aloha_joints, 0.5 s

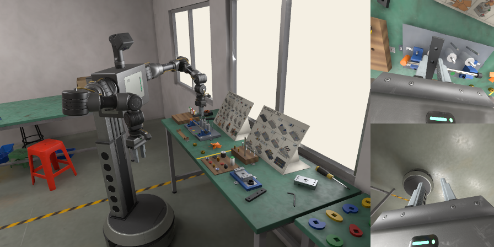R joints 115 70 -122 130 -79 1 -22, 364 -433 217, 0 0 -100, -17 -98 0, 41. L joints 100 67 -124 107 -65 -3 -13, 420 485 125, 0 0 -100, 63 -78 0, 23. Torso joints 812. Base. Camera 969 -1398 810, -32 88 -36, 95 32 -7
[1.740, 1.172, -2.158, 1.864, -1.138, -0.053, -0.227, 0.21, 2.011, 1.228, -2.125, 2.275, -1.374, 0.024, -0.386, 0.37, 0.812, 0.000, 0.000, 0.000]

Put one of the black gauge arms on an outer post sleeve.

[1.653, 1.166, -2.115, 1.839, -1.105, -0.090, -0.253, 0.00, 2.019, 1.230, -2.122, 2.278, -1.381, 0.032, -0.385, 0.37, 0.809, 0.000, 0.000, 0.000]
